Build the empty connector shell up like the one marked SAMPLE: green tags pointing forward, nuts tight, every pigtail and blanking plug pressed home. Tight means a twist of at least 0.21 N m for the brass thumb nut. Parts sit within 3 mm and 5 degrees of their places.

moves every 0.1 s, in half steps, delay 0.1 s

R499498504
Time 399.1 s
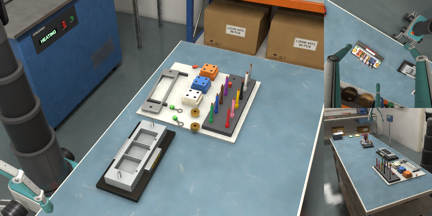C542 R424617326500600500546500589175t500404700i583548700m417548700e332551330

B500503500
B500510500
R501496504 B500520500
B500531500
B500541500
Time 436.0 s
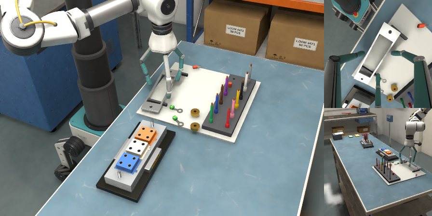C542 R493676476500600500594500466093t500447700i546526699m455526700e408604444

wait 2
R498508501t500505500i495497501m504497500
R498516501
R498516501t500505500i495498500m504497500
Rt500505500i496498500m504498500
Rt500505500i496498500m504498500
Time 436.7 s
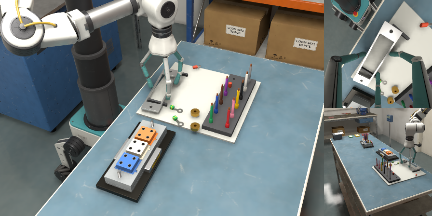C542 R493679476500600500594500466082t500452700i540523700m459523700e407604445

Rt500501500i496497500m504498500
Rt500499500i496497500m504497500
Ri496497500m499500500
Rt500503500i499499500m501499500
Rt500508499i495496499m507496499
Rt500512498i489493498m513492498
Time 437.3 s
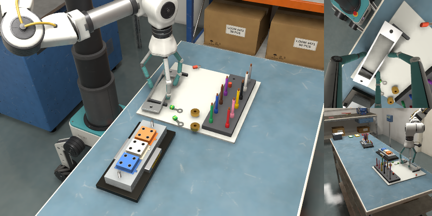C542 R493679476500600500594500466075t500453700i536522700m463522700e407604445

Rt500513498i487491497m513491497
R500498502i490490497m508491498
Rt500511499i495491499m505491499
Ri497491499m504490499
Ri497490499m503490499
hold
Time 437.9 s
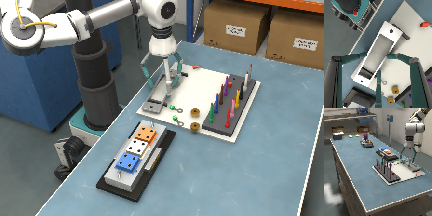C542 R493679476500600500594500466066t500454699i530520699m469520699e407604445

hold
R500496502i498490499m503490499
R500490502
R499472498m502490499
R495450486500502500500
R489434452i499491499m501490499
R480430415500504500500
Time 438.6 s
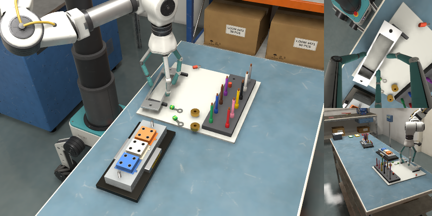C542 R493676475500600500594500466067t500453699i531519699m469519699e407603444

R473438382500504500500e453434439
R469446367500504500500
R469456359500504500500
R467462356500504502500
R467468356500506502500
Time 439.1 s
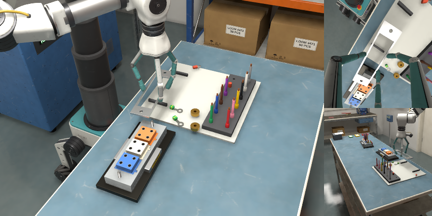C542 R487663451500600500593499463067t500453699i531519699m468519699e398591433

R465472356
R466478354500506500500
R466486354
R470502369
R475520391498502500500
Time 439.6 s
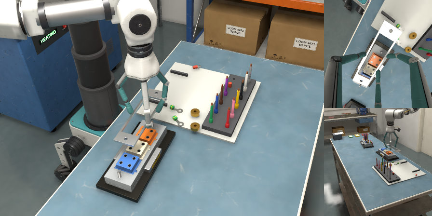C542 R480659417500600501592501460067t500453699i531519699m468519699e388578425

R484534432498502500500
R492540467
R496532493
R500518502
R499506504
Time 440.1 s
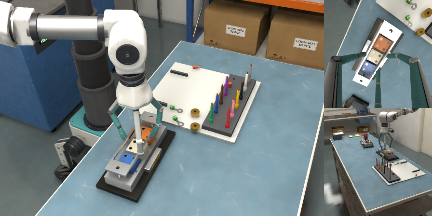C542 R477666404500600500591500459067t500453699i531519699m468519699e388579426

R499502504
hold
hold
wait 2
R500496502
R501496502501500502500
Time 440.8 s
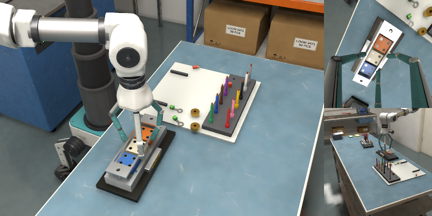C542 R477667405500600500591500459067t500453699i531519699m468519699e389580426

R501500502
R501504502
R500508502
R500508502
R497510503
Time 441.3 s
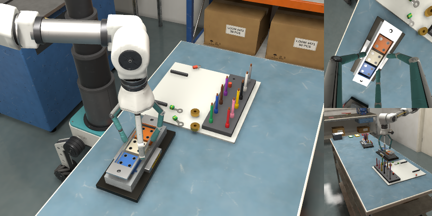C542 R477668404499600501591501459067t500453699i531519699m468519699e390581426

R499510504
R499510504
R499510504
R499510504
R499508504
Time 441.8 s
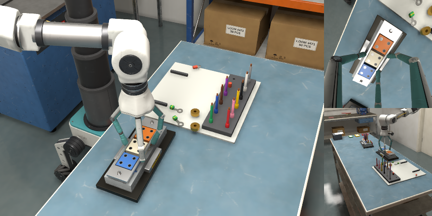C542 R477671405499600501591501459067t500453699i531519699m468519699e390582427

R500504502
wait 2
Rt500511499i499494500m501494500
Rt500504500i500498500m500498500
Rt500499500i501500500m499500500
Rt500499500i501501500m498501500
Rt500499500i502501500
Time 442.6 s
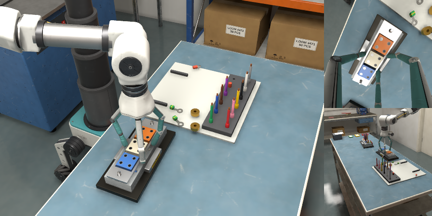C542 R477672404499600501591501459069t500450700i531519699m469519699e390582427

Rt500499500i503502500m497501500
Rt500499500m497501500
Rt500499500i503501500m497501500
Rm497501501
R499494504t500501500i503501501
R499486504t500503500
R500478502t500504500i500500501m498501500
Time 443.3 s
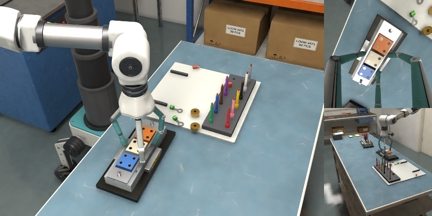C542 R477672405499600501591501459075t500449700i535520699m465520699e390582427

R500472502t500504500i502501500m497502500
Rt500502500i504502500m496502500
R499488504m497502500
hold
hold
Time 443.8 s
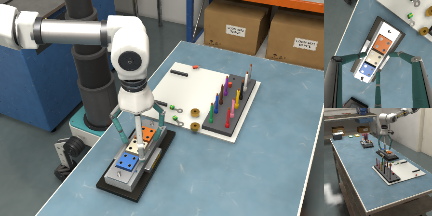C542 R477669405499600501591501459078t500453700i539523699m461523699e390581427

hold
R502474509500488500500t500506500i495497500m505497500
R506456516500472500500t500511500i490494500m510494500
R518450535500440498500t500512500i490494500m510494500
R530464555500412498500t500512500i490494500m510494500
R538486571500392500500t500512500i490494500m510494500e528496496
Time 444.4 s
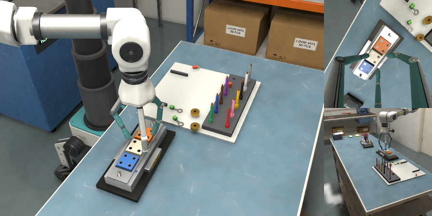C542 R479663407499600500596501473058t500464700i531518700m469518699e390579426

R543504576500386500500t500501500i499499500m501500500
R543514576500386500500t500506499i493496499m506496499
R543518576502386499500t500504500i498499500m502499500
R543518576500386498500t500505500i496498500m504498500
R543518576500384498500t500501500i498499500m502499500
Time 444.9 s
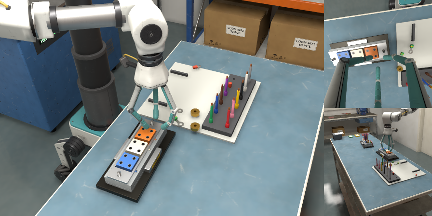C542 R487664422499600500586501552034t500477699i520512699m479512699e397580426

R543520576500384500500t500506498i492495498m508495498
R543520576500386500500t500501500i499500500m500500501
R540528574500390500500t500498501m499501501
R535534566500400498500t500497501
R524542547500430498500
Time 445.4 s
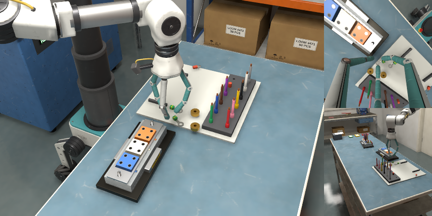C542 R497670439499600500510500599030t500478700i518511699m481511699e409584429

R512542526
R503532511
R501518504
R500508502
hold
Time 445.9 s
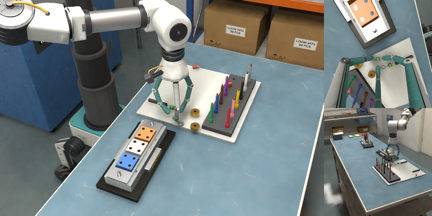C542 R500677443500600500488500599030t500478699i518511699m481511699e411586431

hold
hold
R498510501498498500500t500503500i498499500m502498500
R498522501498496500500t500505500i496498500m504497500
R498522501t500505500i496498500
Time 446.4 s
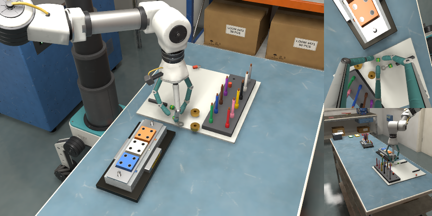C542 R500678443500600500487500599027t500480699i517510699m482510699e411587431

Rt500505500i496498500m504498500
R498502501t500505500i497498500m504498500
Rt500505500i497497500m504498500
Rt500505500i497498500m504498500
R498492501t500501500i501500500m504497500
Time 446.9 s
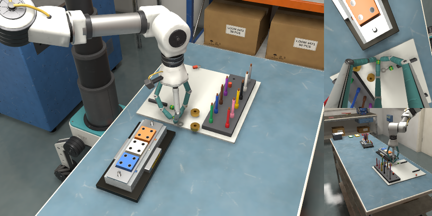C542 R500681443500600500486500599014t500488700i512507699m488507700e411588432

R498472501t500503498i495498498m505497498
R499448498500506500500t500507497i490494496m510494496
R493422488500536500500t500506498i492496498m507496497
R486410474500570500500i493497498
R475418451500598500500i494499498m508495496e466468477
